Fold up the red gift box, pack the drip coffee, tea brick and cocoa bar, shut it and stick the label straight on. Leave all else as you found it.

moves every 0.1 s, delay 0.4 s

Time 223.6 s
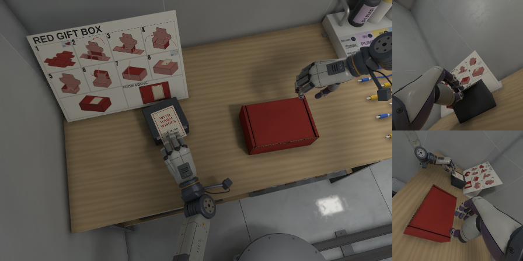C568 R585688351492600501400492501034t515522625i521571625m504571625r488572622l472574609e662588318 L486711326463542583517591462000t515461624i524447626m506447625r490460564l479461558e490678204

Lr500500497l500500498
Ll500500498
R500500500 L501502497r500499497l500500498
R500500499 L503502494
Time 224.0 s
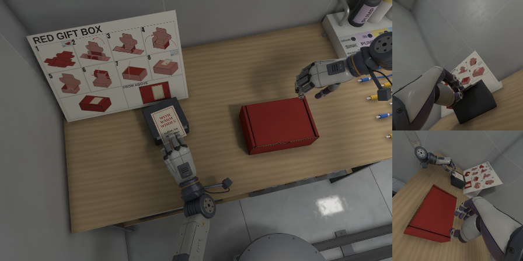C568 R585688351492600501400492501034t515522625i521571625m504571625r488572622l472574609e662588318 L486711326463542583517591462000t516460623i524448625m506448625r490460561l479461555e490678204

L505501489
R501500499 L508499484i497510496r499499499l500499499
L510486478
L510470479
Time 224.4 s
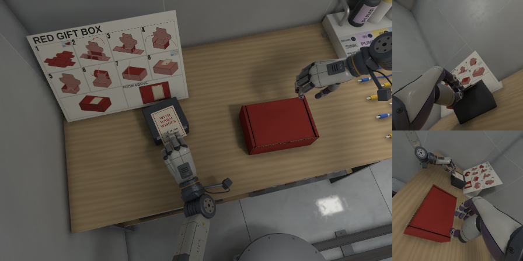C568 R585688351492600501400492501034t515522625i521571625m504571625r488572622l472574609e662588318 L486711326463542583517591462000t516460624i524448626m506447625r490459558l479461553e490678204

L507453486t502486495r500499499l500499499
L507446494
L519452503500502500500
L536465508500503500500
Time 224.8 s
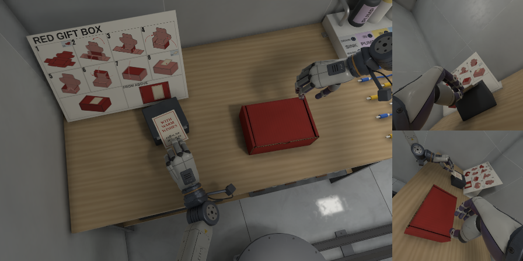C568 R585688351492600501400492501034t515522625i521571625m504571625r488572622l472574609e662588318 L489706319463542583517591461000t515459624i524449625m506449625r490459557l478460552e488676197

L552482512500504500500e515516512
R500500500 L557493513500505500500e522521515
L559499513501505500500e526522517
L560500513501506500500
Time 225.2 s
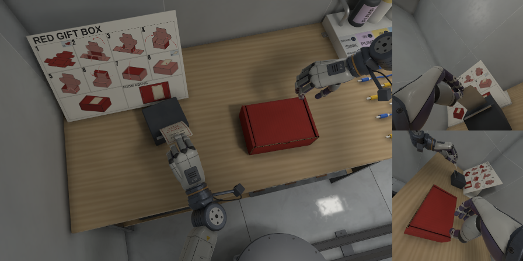C568 R585688351492600501400492501034t515522625i521571625m504571625r488572622l472574609e662588318 L495689319465543583516590461000t515460624i524449625m506449625r490458556l478459551e486673194

L561499513501505500500
L561500513500506500500
L560500513500505500500
L559501512500506500500
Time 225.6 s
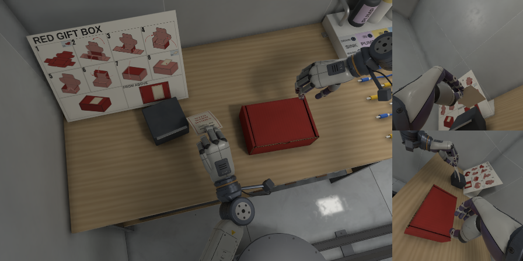C568 R585688351492600501400492501034t515522625i521571625m504571625r488572622l472574609e662588318 L517687324470542585514591460000t515460624i524449625m506449625r490458556l478459551e496681199

L561500513500506500500
L560501512500506500500
L560500513500505500500e533510523
L557501512500505500500
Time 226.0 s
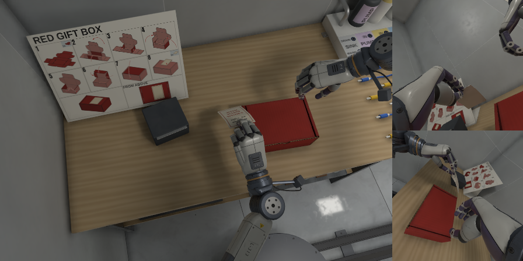C568 R585688351492600501400492501034t515522625i521571625m504571625r488572622l472574609e662588318 L540687328476542587511591459000t515460624i524449625m506449625r490458556l478459551e509688206

L551500511500505500500
L542501508500504500500
L527508504
L512516498
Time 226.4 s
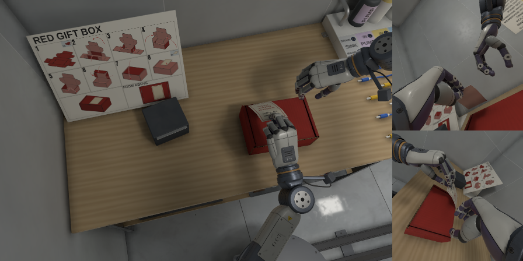C568 R585688351492600501400492501034t515522625i521571625m504571625r488572622l472574609e662588318 L562687333481542589509591459000t515460624i524449625m506449625r490458556l478459551e521692215

L503522494
L500522491499501500500
L501515493
L501507496
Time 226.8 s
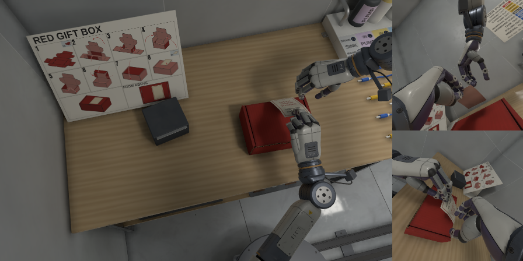C568 R585688351492600501400492501034t515522625i521571625m504571625r488572622l472574609e662588318 L574690335484542589507591459000t515460624i524449625m506449625r490458556l478459551e529693218

hold
hold
hold
L500507498
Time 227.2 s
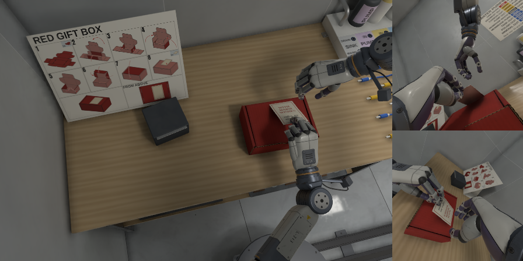C568 R585688351492600501400492501034t515522625i521571625m504571625r488572622l472574609e662588318 L575695332485542589507591458000t515460624i524449625m506449625r490458556l478459551e527693217

R498502500 L501513496
R486511501499495498500e485513505 L501517495
R471521502499490495500e469524508 L500514496
R462530503499487493500e457536510 L500513497
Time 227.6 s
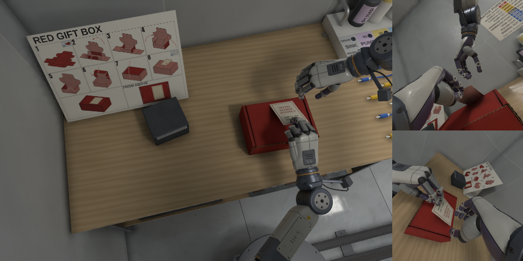C568 R585688351492600501400492501034t515522625i521571625m504571625r488572622l472574609e662588318 L575696332485543589507590458000t515460624i524449625m506449625r490458556l478459551e527693217

R463533503499488493500e458540507 L500510497
R476532501500492496500e473537504 L500506498
R489529500e489533502
R499521500e501523501
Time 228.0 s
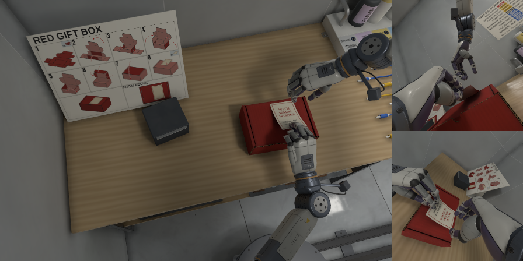C568 R577695352497600499400497491034t515522625i521571625m504571625r488572622l472574609e653596320 L575702330485543589507590458000t515460624i524449625m506449625r490458556l478459551e527693216

R501514500500500500500e503517500
R500507501e503510500 Le500502499
R500506500e502508500
Re502507500
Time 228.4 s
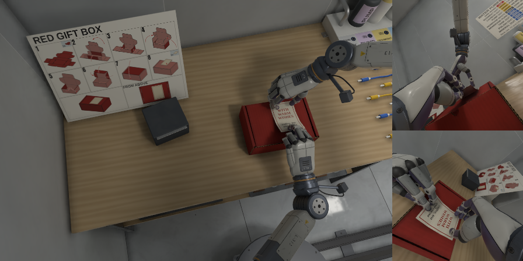C568 R571706352501600498401500484034t515522625i521571625m504571625r488572622l472574609e646608321 L575703330485543589507590458000t515460624i524449625m506449625r490458556l478459551e527693216

R501504500
R501500499
R501495496t499501499m500501501
R503494487e512492501
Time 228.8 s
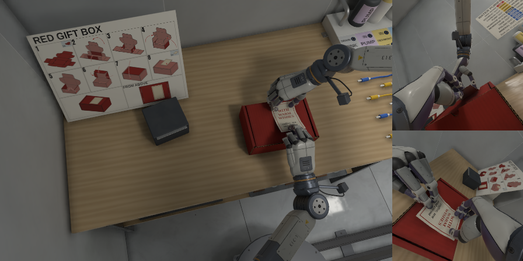C568 R571707352501600499401500484034t516522625i521571625m504570625r488572622l472574609e647611321 L575703330485543589507590458000t515460624i524449625m506449625r490458556l478459551e527693216

R503495480t499500500e514492500 L500500500
R503501481t500499500e511497500
R501506489e503501500
R501509497
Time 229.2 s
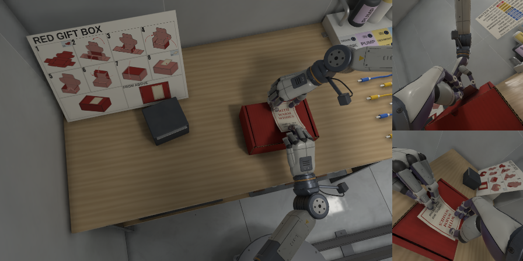C568 R571706350501600498401501484033t515523624i521571625m504572625r488572622l472574609e648609321 L575703330485543589507590458000t515460624i524449625m506449625r490458556l478459551e527693216

R500509499
hold
Ri500502501
hold
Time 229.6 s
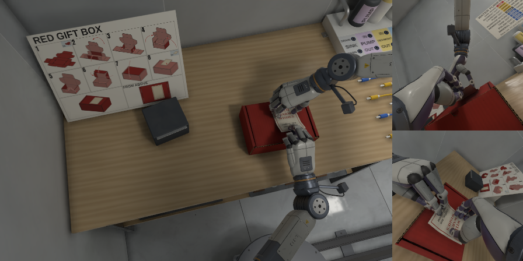C568 R572707345501600498401500484034t515522624i521570625m504572626r488572622l472574609e651609321 L575703330485543589507590458000t515460624i524449625m506449625r490458556l478459551e527693216

Rt500501501
Ri500503501
hold
hold
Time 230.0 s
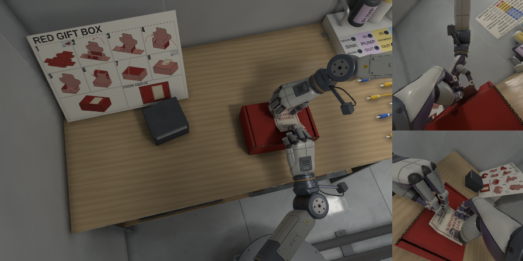C568 R572707345500600498401500484034t515522624i521570625m504571625r488572622l472574609e651609321 L575704330485543589507590458000t515460624i524449625m506449625r490458556l478459551e527693216

Ri500503501 L500500500t502484494i498507498r500499499
hold
hold
hold
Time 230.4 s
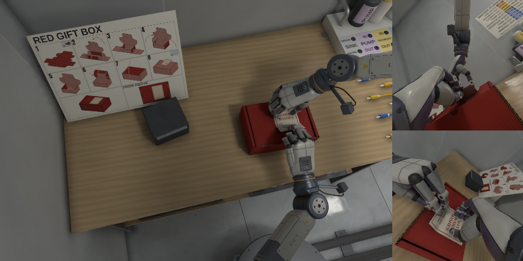C568 R572707345501600498401500484033t515523625i521570625m504572625r488572622l472574609e651609321 L575704330485543589507590458000t515460624i524449625m506449625r490458556l478459551e527693216

Ri500503500 L500499500
Rt499500499m499500500 Lt501489496i499506498m500506497
Lt500497499i500502499m500502499
Lt500501500i500499500m500499500
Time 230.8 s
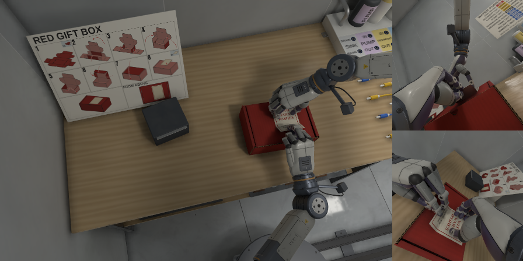C568 R572707345500600498401500484033t515523625i521571626m504571625r488572622l472574609e651609321 L575704330485543589507590458000t515460624i523449626m506449625r490457556l478459551e527693217

Rt499500500 Lt500503500i500494501m500496500
Lt500504499i500492500m500492500r500500501
Lt500509499i501484500m500489500r500501502l501502503
Lt500509499i499493498r500502506l501502505
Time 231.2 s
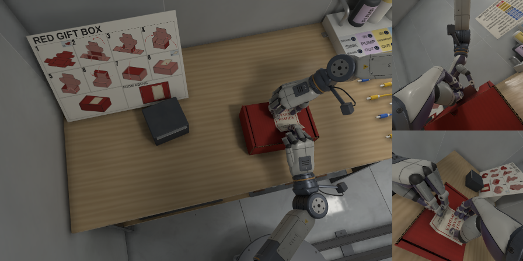C568 R572707345500600498401500484034t515522624i521572625m504571625r488572622l472574609e651609321 L575704330485543589507590458000t515462624i524450626m506449625r490457556l478459551e527693217

Rm500500501 Lt500508500i500493500r500501504l500501504
Lt500505500i500498500r500501503l500500502
Lr500502503l500500502
Ri500501500m501501501 Lr500502504
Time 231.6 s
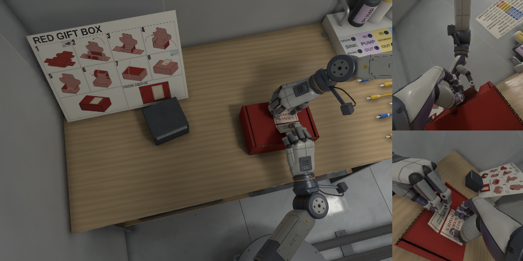C568 R572707345500600499401500484034t515522624i521572625m503571625r488572622l472574609e651609321 L575704330485542589507591458017t515471624i524439625m506439625r490458558l479460554e527693217

Lt500501500
Lt500501501r500500502l500500502
hold
Ri500499500 Lt499501501r500499501
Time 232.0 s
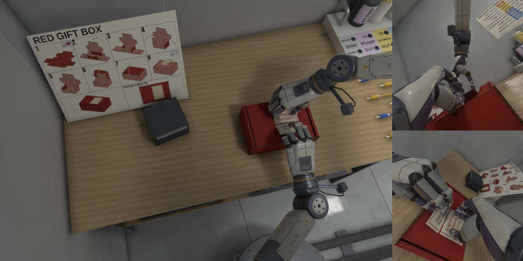C568 R572707345500600499401500484034t515522624i521572626m504571625r488572622l472574609e651609321 L575703330485542589507591458021t515473624i523437625m506437625r490460562l478461556e527693217

Rm500501502 L500500500r500499501l501500501
L500499500
Ri500499500 L501499499t499500500
Rm500502502
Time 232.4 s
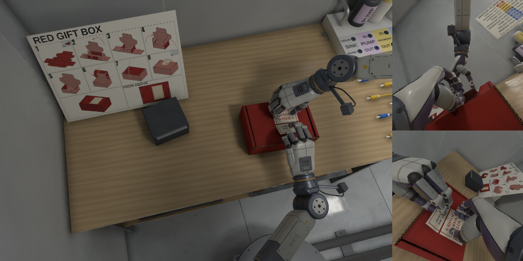C568 R572707345500600499401500484035t515522624i521573625m504571625r488572622l472574609e651609321 L575704330485543589507590458021t515473624i524437625m506437625r490461565l478461559e527693216

Rt500500501 L501499498t500498500
Rm500503502
Lt500497500
hold
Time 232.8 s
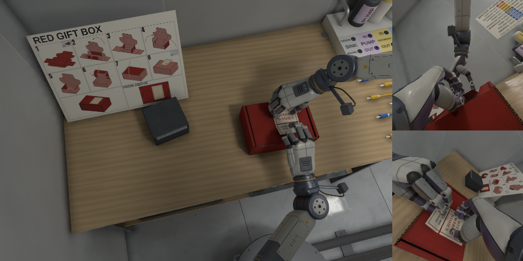C568 R572707345500600499401500484034t514522624i521572625m504570625r488572622l472574609e651609321 L575703330485543589507590458022t515474625i524437625m506437625r490460566l479461559e527693216

Rt501499500m500504502 Lt500497499
Rm499504501 Lt500497499
Rt501499499
hold
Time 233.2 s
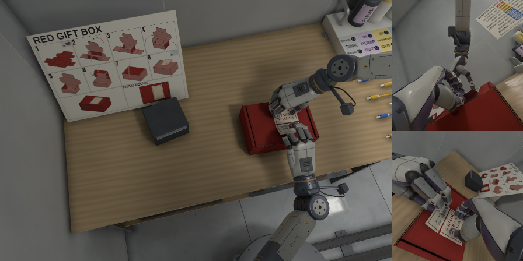C568 R572707345500600499401500484033t515523625i521572625m504570625r488572622l472574609e651609321 L575703329485543589507591458021t515473625i524437625m506437625r490460566l479461559e527693216

L500500499
Rm500504502 Lt501499500
L500501499t500499500
hold
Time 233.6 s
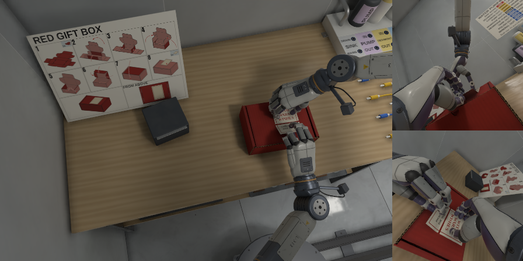C568 R572707345500600499401500484034t515523624i521572625m504571625r488572622l472574609e651609321 L575703329485542589507591458020t514472625i524437625m506437625r490460566l479461559e527693216

L500500499t500499500
Rt499500500
Rm500505502
hold
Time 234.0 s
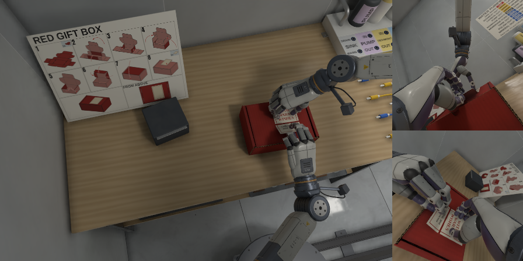C568 R572707345500600499401500484034t516522624i521572625m504571625r488572622l472574609e651610321 L575703328485543589507591458018t515470624i524437625m506437625r490460566l479461559e527693215

hold
Rt500500501
hold
L499501501
hold
Rm499505502
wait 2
Rt500499500 L495493490
